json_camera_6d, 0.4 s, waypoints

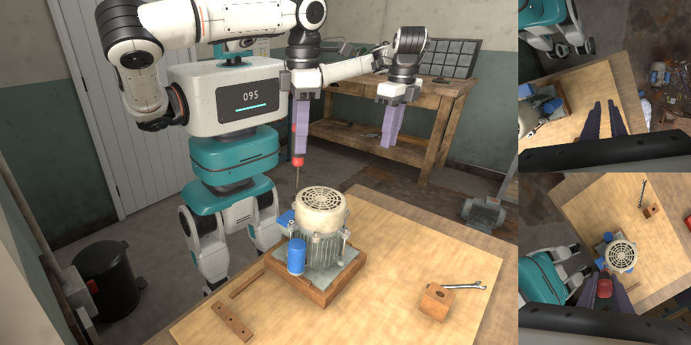R 89 -63 644, 2 87 48, 5 48 -87, 28. L 362 -86 807, 2 87 49, 81 -30 50, 18. Base. Camera 597, -2 -87 -49
{"right": {"position": [0.089, -0.063, 0.644], "rotation": [0.999, -0.044, 0.031, 0.048, 0.483, -0.874], "gripper": 0.028}, "left": {"position": [0.362, -0.086, 0.807], "rotation": [-0.581, -0.386, 0.716, 0.813, -0.301, 0.498], "gripper": 0.018}, "base": [0.000, 0.000, 0.000]}

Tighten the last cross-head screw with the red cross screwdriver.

{"right": {"position": [0.089, -0.064, 0.646], "rotation": [0.627, -0.392, 0.673, 0.779, 0.289, -0.557], "gripper": 0.000}, "left": {"position": [0.362, -0.087, 0.807], "rotation": [-0.581, -0.385, 0.717, 0.813, -0.301, 0.498], "gripper": 0.018}, "base": [0.000, 0.000, 0.000]}
